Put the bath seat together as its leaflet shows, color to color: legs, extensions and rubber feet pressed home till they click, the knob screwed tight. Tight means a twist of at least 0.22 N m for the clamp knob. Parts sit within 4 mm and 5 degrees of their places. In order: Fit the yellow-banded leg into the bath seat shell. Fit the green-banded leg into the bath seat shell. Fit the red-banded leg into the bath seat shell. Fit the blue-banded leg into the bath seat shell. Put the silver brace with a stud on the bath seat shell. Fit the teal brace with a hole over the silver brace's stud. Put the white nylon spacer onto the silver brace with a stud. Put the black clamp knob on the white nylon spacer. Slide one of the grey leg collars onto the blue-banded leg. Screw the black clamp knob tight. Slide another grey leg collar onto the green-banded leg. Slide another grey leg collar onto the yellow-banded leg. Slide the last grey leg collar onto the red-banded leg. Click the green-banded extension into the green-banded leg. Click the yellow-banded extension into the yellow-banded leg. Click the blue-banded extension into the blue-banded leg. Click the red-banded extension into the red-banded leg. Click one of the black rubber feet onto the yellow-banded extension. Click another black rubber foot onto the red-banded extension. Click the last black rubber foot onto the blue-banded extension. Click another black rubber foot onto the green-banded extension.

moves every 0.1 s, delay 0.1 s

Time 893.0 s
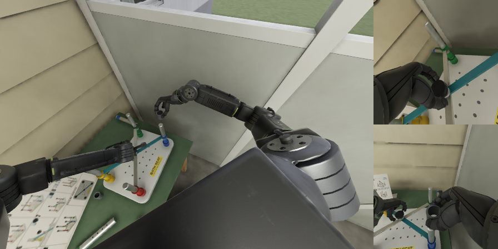C556 R473617348457578455428500569027t513517604i520555606m505557605r492536547l482535543e576593320 L432659318501600501573500431044t513492604i520434606m505435605r492466556l482467550e403575258

Li500506500m500505500
L500500498500499500500t500499500i500501500m500501500
L500500498500511500500t500493500i499502499m500502499r500500499
L500499498500525500500t500486499i499506499m500505498r500500498l501500498
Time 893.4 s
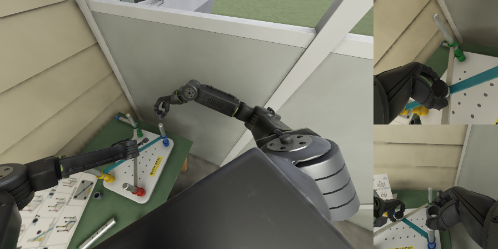C556 R473617348457578455428500569027t513517604i520555606m505557605r492536547l482535543e577593320 L432659318500600500579500439041t513491604i521438606m505438606r492466556l482467550e404575258

L500499499500543500500t501479497i499510498m500509497r500500497e482481487
L500499499500559500500t501482496m500509497
L500499498500569499500t501479495i499513497m500511497r500500498l500500498e476474479
L500499497500575499500m500511497r500500498e480476482
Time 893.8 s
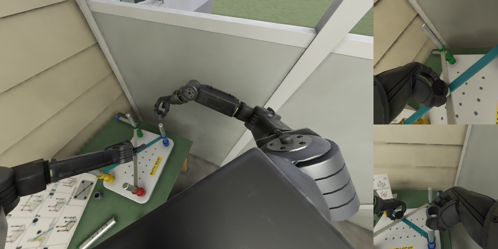C556 R473617348457578455428500569027t513517604i520555606m505557605r492536547l482535543e577593320 L432659318500600500545500411033t513485604i520439605m505440605r492466553l483467548e398570254

L501499497500577499500i498513497r500500498l500500498
L501499498501577499500r500500498l500499498
L500498499502577499500
L499498499502577499500m500512497r500500498l500499498e526476539
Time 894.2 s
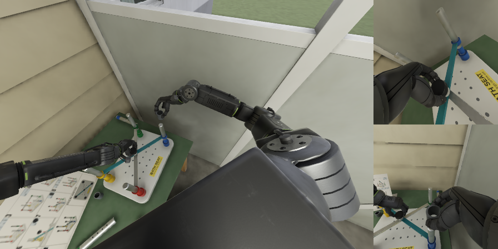C556 R473617348457578455428500569027t513517604i520555606m505557605r492536547l482535543e577593320 L433660318500600499466499406033t512485604i520439605m505440605r492467551l482466545e397560256

L499497499501577499500e527495533
L499498497499577500500e525517524
L498499496498578502500m499509497r500499499l500499499e527534520
L497499496498575503500e530544518
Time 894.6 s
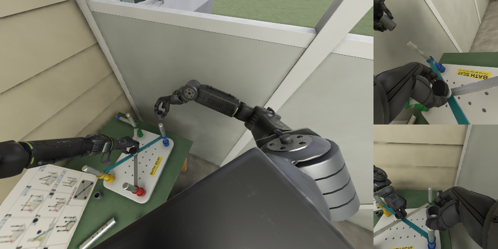C556 R473617348457578455428500569027t513517604i520555606m505557605r492536547l482535543e577593320 L433659318502600502405502470033t514487604i520441605m505442605r492466549l482465543e404561264

L497499496498565502500e533542516
L497499496498552502500t500477495r499499499e533533517
L497499497498533501500
L498499498499518501500
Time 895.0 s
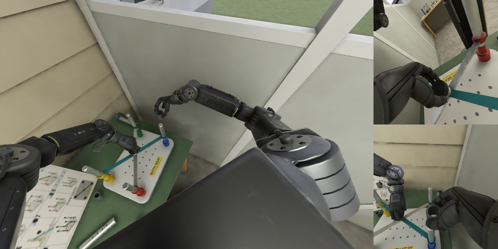C556 R473617348457578455428500569027t513517604i520555606m505557605r492536547l482535543e577593320 L433659318501600500404500527033t513487604i520441605m504441605r492465548l482465543e413571269

hold
hold
hold
hold
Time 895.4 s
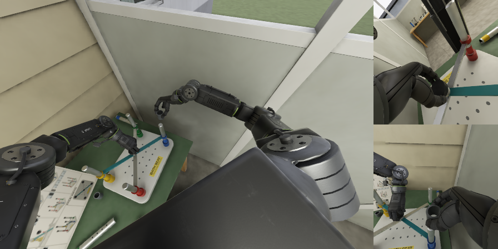C556 R473617348457578455428500569027t513517604i520555606m505557605r492536547l482535543e576593320 L432659318500600499407500537033t513486604i520440605m504440605r491465548l482465543e414572270

Lt501489499i499506499m500506499
Lt501500500i500501500m500501500
Lt500501500i500499500m500499500
L499500498500498500500t500502500i500499500m500499500
L499500498500490500500t500502500i500498500m500498500e492502492
L500500498500479500500t500503500i500498500m500498500
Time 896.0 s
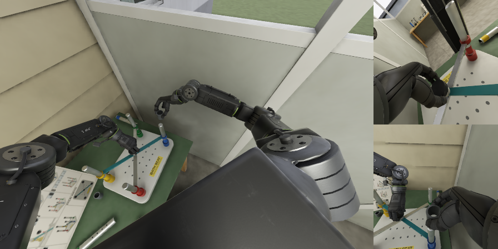C556 R473617348457578455428500569027t513517604i520555606m505557605r492536547l482535543e576593320 L432659318500600499407500536037t513488605i520437606m504438606r491465548l482465543e414572269

L500500498500462500500t500505499i500492499m500491499r500501502l500502502
L500499499501449500500t500503500i500494500m501491499r500501505l500501502
L500498498501439500500t500501500m501495500l500502505
L500498498501434500500i500499500l500500503
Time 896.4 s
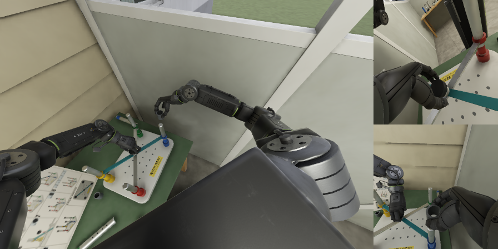C556 R473617348457578455428500569027t513517604i520555606m505557605r492536547l482535543e577593320 L432660318499600499400499490049t513492604i520430606m505429605r491466552l482466545e404569261

L500497498501432499500m500501500r500500502
L502498499501432498500r500500502l501500501
L502498499501432498500
L502498499501432498500r500500502l500500501e509467518
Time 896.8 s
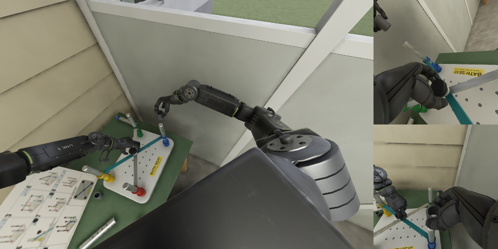C556 R473617348457578455428500569027t513517604i520555606m505557605r492536547l482535543e577593320 L432660318500600499425499434048t513491604i520430605m505430605r491466554l482467548e398560257

L499498499501432499500l500500501e510479516
L496499497500431501500l500500501e504500505
L495501495499432502500e498524493
L497501494498432502500t500499500l500500501e496544484
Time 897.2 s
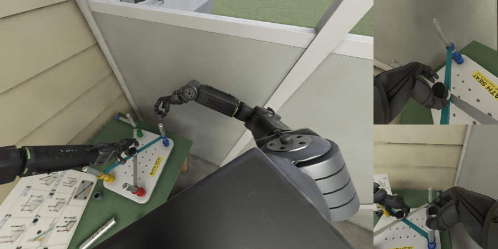C556 R473617348457578455428500569027t513517604i520555606m505557605r492536547l482535543e576593320 L433659319502600502488502401049t513492604i520430605m505430605r491466555l482467549e399557259

L498502493497432501500e503551488
L498501494497434500500t500497500i500503500m500503500
L499501494498442500500t500495500i500505500m500505500
L500500496499454501500t500495500i500505500
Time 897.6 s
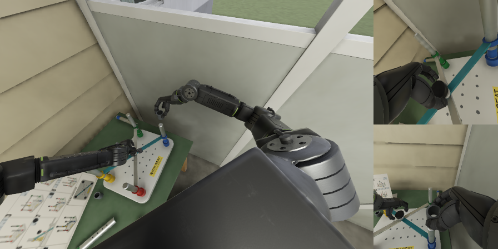C556 R473617348457578455428500569027t513517604i520555606m505557605r492536547l482535543e577593320 L432659318501600501556500417046t513490604i520432605m505431605r491466555l482467550e401571257

L501500497499470501500t500495500i500505500m500505500
L501500498500483501500t500496500i500505500m500505500
Lt500499500i500505500m500505500
L501500499500500500500t500501500i499500500m500502500
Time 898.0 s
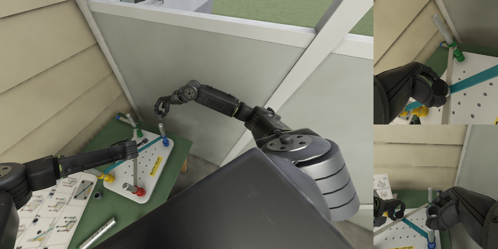C556 R473617348457578455428500569027t513517604i520555606m505557605r492536547l482535543e576593320 L432659318500600500580500440036t512486605i520437605m505437605r491466555l482467550e404575259

L500500499500511500500t501492499i499503499m500503499e496494499
L500500499500525500500t502483497i499507499m500506498r500500498l501500498
L500499499500543500500t502477495i499511498m500509497e482481488
L500499498500558500500t501479495r500500497
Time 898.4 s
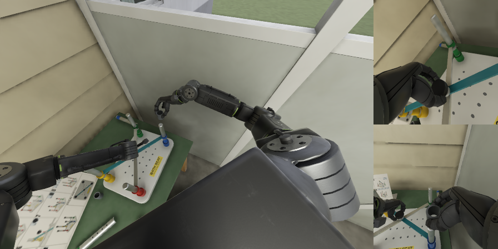C556 R473617348457578455428500569027t513517604i520555606m505557605r492536547l482535543e576593320 L432659318500600500571500430034t513485604i520438605m505438605r491466554l482467549e402572257

L500499498500569500500t501478495i499512498m500510497l501500498
L500499498500575500500r500500498
L500499498500577499500r500500498l500500498
L500499498501577499500
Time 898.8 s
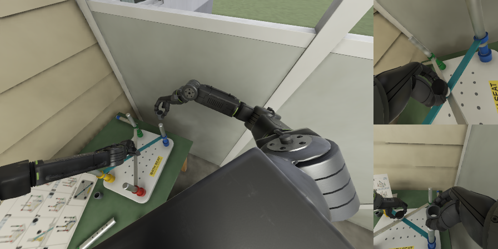C556 R473617348457578455428500569027t513517604i520555606m505557605r492536547l482535543e577593320 L432659318500600499509499400033t513484605i520438606m505439605r492466552l483467547e396564253

L500499498501577499500r500500498l500500498
L500499498501577499500e521482530
L500498498500578499500r500499498l500499498e524500529
L500498498499578500500e523521522
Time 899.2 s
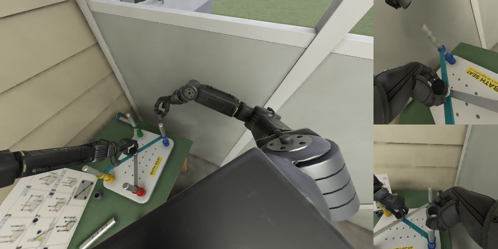C556 R473617348457578455428500569027t513517604i520555606m505557605r492536547l482535543e577593320 L433659319501600502433502425033t512485605i520439606m505439605r492466550l482467545e400557261

L499499497499578501500e525535517
L498499497499575502500i499510497r500499498l500499499e531543518
L497499496499565502500
L498499496499551502500
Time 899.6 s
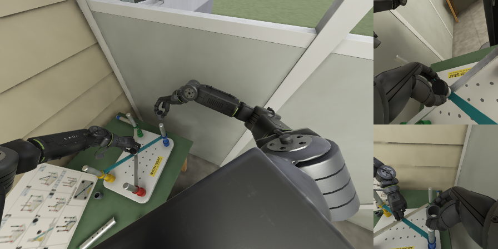C556 R473617348457578455428500569027t513517604i520555606m505557605r492536547l482535543e577593320 L433659318501600501400501498033t513485605i520439605m505439605r492465548l482465543e408568266

L499499497499533501500e526520514
hold
hold
hold
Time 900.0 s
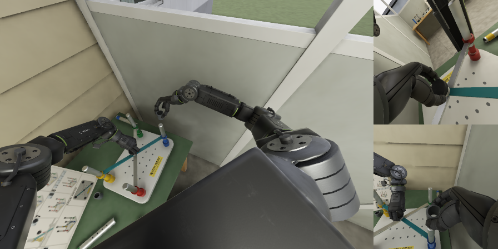C556 R473617348457578455428500569027t513517604i520555606m505557605r492536547l482535543e576593319 L432660318500600500406500534033t513484605i520438605m505439605r492465547l482465543e413572269

hold
hold
L499499498500501500500t501483496i499508498m500507498r500499500
Lt500494499i500503499m500502499
Lt500501500i500499500m500499500r500501500
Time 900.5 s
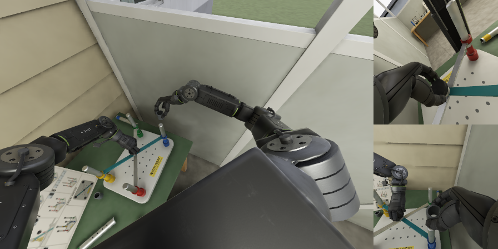C556 R473617348457578455428500569027t513517604i520555606m505557605r492536547l482535543e577593320 L432660318500600500407500535034t512485605i521437605m505438605r492464547l482465543e414573269

L500499498500499500500t500502500i500499500m500499500r500501500
L500500498500490500500t500502500i500499500m500499500
L500500498500478500500t500502500i500498500m500498500
L499500498500462500500t500505500i500495500m500495500r500500501l500501501
